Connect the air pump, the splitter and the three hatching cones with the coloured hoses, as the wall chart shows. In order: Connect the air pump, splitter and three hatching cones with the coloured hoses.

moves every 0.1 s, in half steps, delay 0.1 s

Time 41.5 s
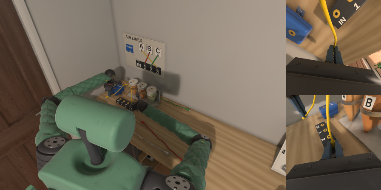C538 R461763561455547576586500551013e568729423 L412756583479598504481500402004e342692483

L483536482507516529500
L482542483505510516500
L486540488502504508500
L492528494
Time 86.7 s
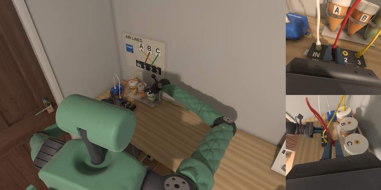C538 R490728559437558552564500577013e593696423 L444763576558541570577500436012e322733448

hold
L500494496500500500500
hold
L502494496500500500507
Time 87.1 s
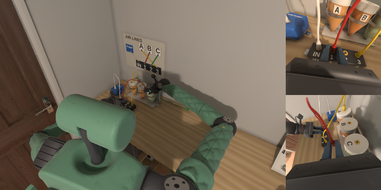C538 R490728559437558552564500577013e593696423 L443763576558542570577500436023e321733448

R502496496 L502496496
L500496496
L491492484
R499494502502502501500 L476486469e478484491
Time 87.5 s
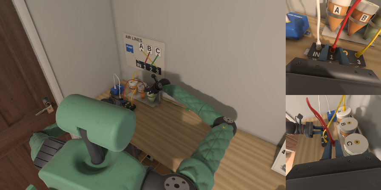C538 R491728559437558552564500577013e593696423 L443763576558542570577500436030e321733448

R498480529502510501500 L451476447496500503500e449460480
R496466559502522501500 L431466434492502507500e428430478
R496462572502528501500 L422464447479504518500
R498466576502532501500 L418464468466506530500
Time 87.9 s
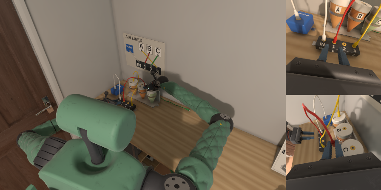C538 R490724568442557559571500570013e590693426 L432758565557547568577500436030e309724442

R502472573502534501500 L414460491458508537500
R498480567502532501500e433474546 L412458503457510538500
R494492558502522501500e430488542 L417454511461510536500
R489502551e428500539 L425454513468508531500
